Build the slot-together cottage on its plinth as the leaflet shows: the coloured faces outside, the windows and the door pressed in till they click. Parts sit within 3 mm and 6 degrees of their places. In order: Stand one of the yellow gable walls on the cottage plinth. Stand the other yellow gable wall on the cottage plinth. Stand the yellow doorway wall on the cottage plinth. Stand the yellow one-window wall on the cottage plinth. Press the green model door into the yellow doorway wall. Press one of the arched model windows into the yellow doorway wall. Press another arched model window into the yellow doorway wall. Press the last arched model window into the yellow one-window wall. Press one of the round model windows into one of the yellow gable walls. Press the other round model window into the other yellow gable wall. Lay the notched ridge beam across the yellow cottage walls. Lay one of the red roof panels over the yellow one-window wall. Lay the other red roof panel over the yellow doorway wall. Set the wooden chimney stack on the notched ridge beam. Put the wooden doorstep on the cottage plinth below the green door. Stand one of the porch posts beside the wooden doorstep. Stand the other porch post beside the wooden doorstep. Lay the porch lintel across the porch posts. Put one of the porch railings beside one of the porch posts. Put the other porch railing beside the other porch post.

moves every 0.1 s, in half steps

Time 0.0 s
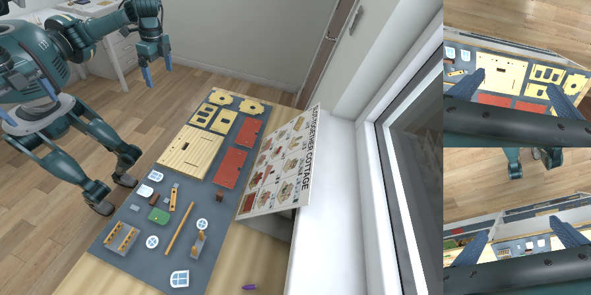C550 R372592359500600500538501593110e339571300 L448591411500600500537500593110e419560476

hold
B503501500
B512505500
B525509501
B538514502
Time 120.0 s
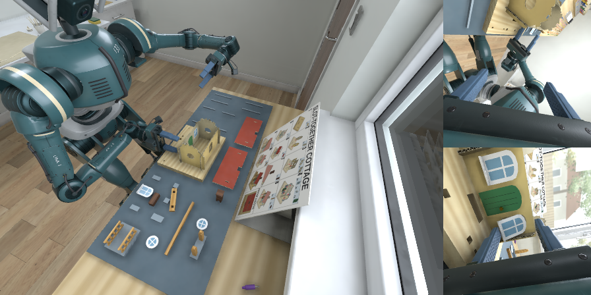C550 R463644377593499464500400503062e370660336 L481611440442544431510420441100e460605528

R506504498
R508502498
R508500498
R508500498
R506498498
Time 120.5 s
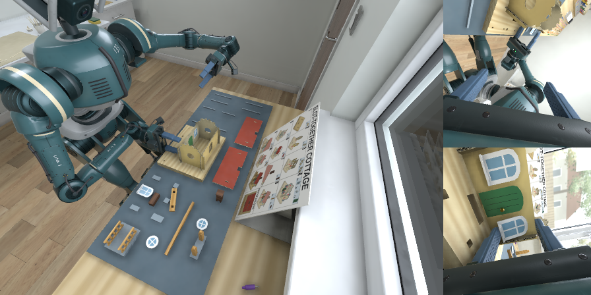C550 R465645377593499464500400503062e371660336 L481611440442544431510420441100e460605528

R506496498
R504496499
R504496499
hold
hold
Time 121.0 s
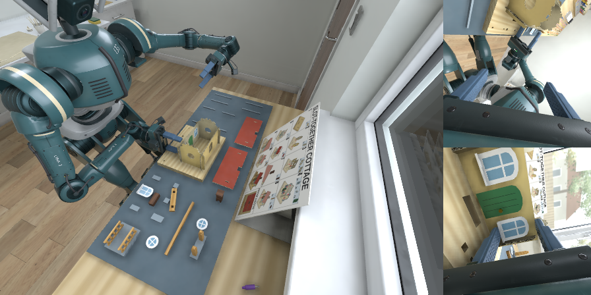C550 R466644376593499463500400503062e372660336 L481611440442544431510420441100e460605528

hold
R501500502
R502498501498500501500
R502498501
R502498501498500501500
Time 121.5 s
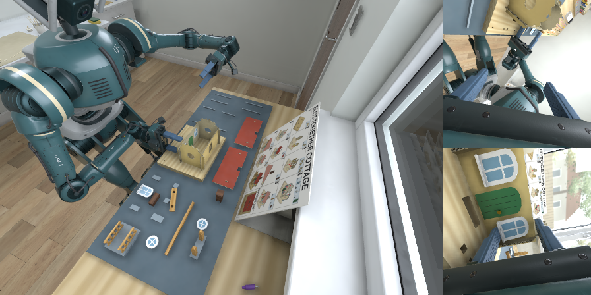C550 R467644376593499464500400503062e372660337 L481611440442544431510420441100e460605528

hold
hold
hold
R502500499
R504500499
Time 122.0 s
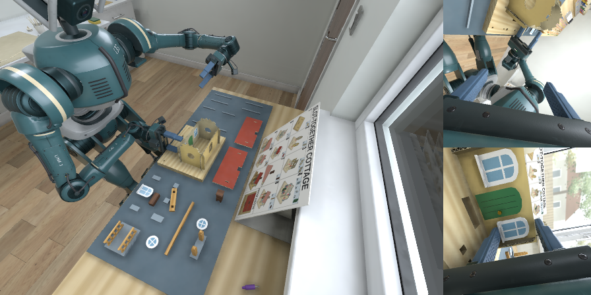C550 R467644377593499464501400504062e373660337 L481611440442544431510420441100e460605528

R504500499
R504500499
R506500498
hold
hold
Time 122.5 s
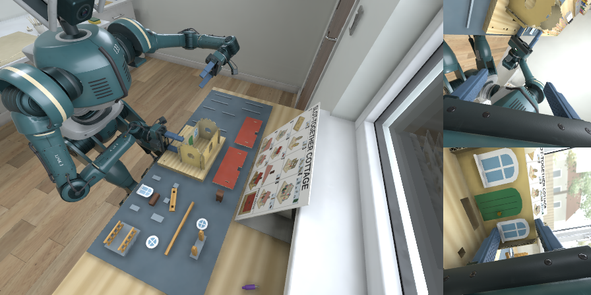C550 R468644376593499464501400504062e373660337 L481611440442544431510420441100e460605528

hold
R501502498
R499504496
R490504501
R483500505
R481490507
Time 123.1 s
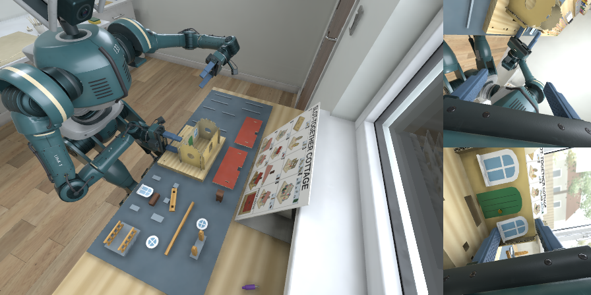C550 R466644377593499464501400504062e372660337 L481611440442544431510420441100e460605528

R487482506
R497470503e511500501
R502464499e519500501
R510468497e517498501
R511480495e513498502
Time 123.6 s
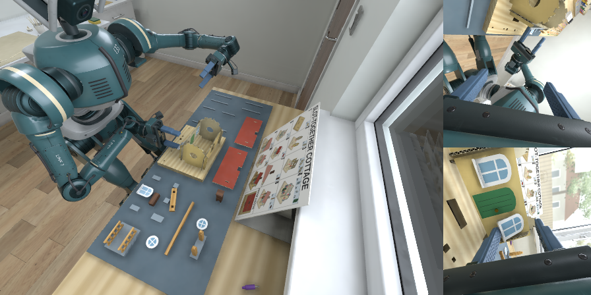C550 R465637377593499463501400504062e374660338 L481611440442544431510420441100e460605528

R511490495
R509496495
R510498497
R508500498
R506502498
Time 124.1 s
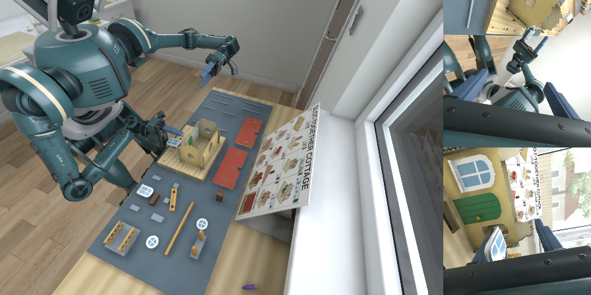C550 R468636376593499463501400504062e376660337 L481611440442544431510420441100e460605528

R505502496
hold
R502500499
hold
hold
R496500501
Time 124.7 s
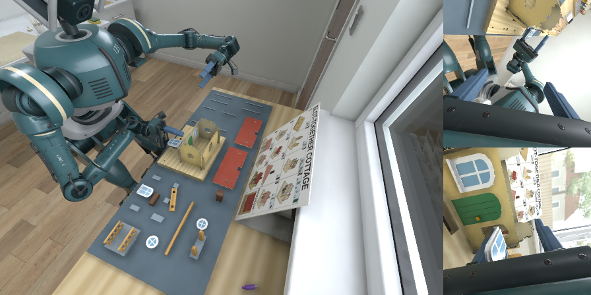C550 R469636376593499463501400504062e376660337 L481611440442544431510420441100e460605528

R492500502
R487500506
R483500507
R483500507
R487500504
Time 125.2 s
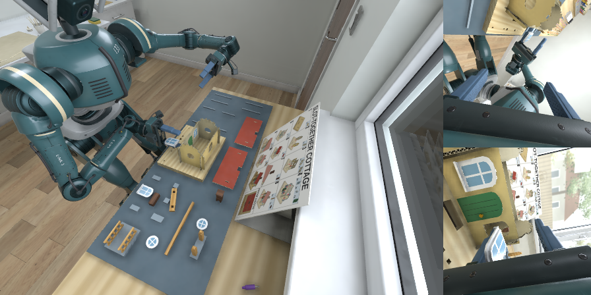C550 R466636377593499464501400504062e374660338 L481611440442544431510420441100e460605528

R491500505
R495500504
hold
hold
R500500500500500500460
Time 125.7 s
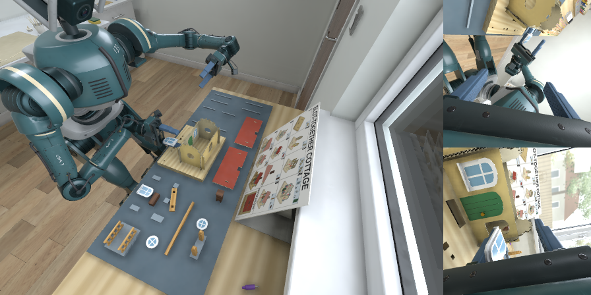C550 R464636378593499463501400504062e373660338 L481611440442544431510420441100e460605528

R500500500500500500460
R500500500500500500460
R500500500500500500460
R500500500500500500467
hold
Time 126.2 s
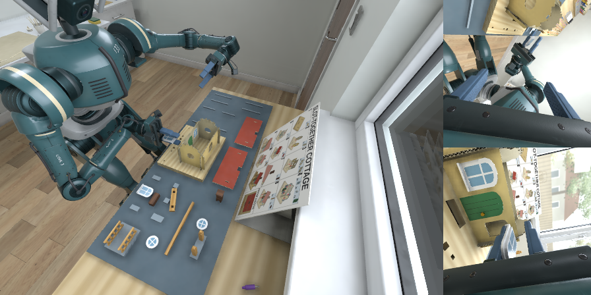C550 R464636378593499463501400504022e373660338 L481611440442544431510420441100e460605528

hold
hold
hold
hold
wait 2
R505488503501498502500 L499498490504494501500
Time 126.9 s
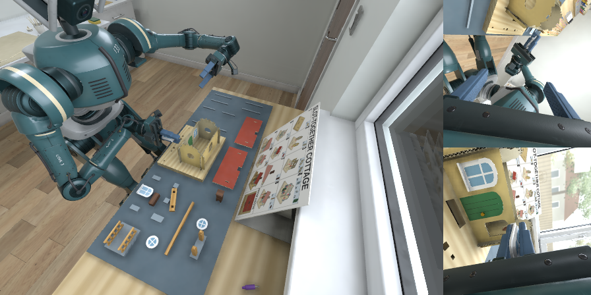C550 R464636378593499464501400504009e373660338 L481611440442544431510420440100e460605528

R515474508499494504500 L500496479511486503460
R533460520497486511500e547496505 L500492463521474507460
R551452531495478518500e573490506 L500488448528464511460
R568448547489466526500e595480506 L500484434534454515466
R574448562484456532500e612466505 L498480428537450519500
